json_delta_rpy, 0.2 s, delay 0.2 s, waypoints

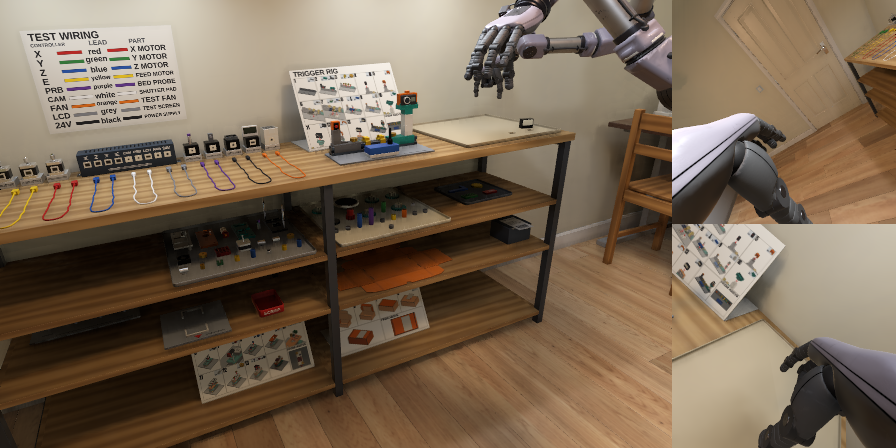R 409 -508 1000, 0 1 -100, 74 -67 0, 53, tips 15 0 124, 25 92 126, 5 43 74, -11 40 66, -27 37 60. L 472 334 1141, 12 23 -97, -62 -74 -25, 96, tips 15 12 123, 26 -105 124, 5 -106 125, -16 -106 122, -40 -102 103. Base. Camera 552 1267 1236, 23 -89 -39, -97 -23 -5

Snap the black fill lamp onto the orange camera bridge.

{"right": {"position": {"x": -71.0, "y": -47.6, "z": -30.0}, "rotation": {"roll": -0.2, "pitch": 0.0, "yaw": -17.6}, "grip": 0.56, "thumb": {"thumb_x": 0.1, "thumb_y": -0.8, "thumb_z": -0.1}, "index": {"index_x": -0.6, "index_y": 0.2, "index_z": 0.0}, "middle": {"middle_x": 0.0, "middle_y": 0.1, "middle_z": -0.5}, "ring": {"ring_x": -0.2, "ring_y": 0.3, "ring_z": -0.8}, "little": {"little_x": -0.2, "little_y": -0.3, "little_z": -0.9}}, "left": {"position": {"x": -0.1, "y": 0.3, "z": 0.0}, "rotation": {"roll": -0.1, "pitch": 0.1, "yaw": 0.3}}, "base": {"forward": -0.2, "left": -0.4, "turn_left": 0.0}}
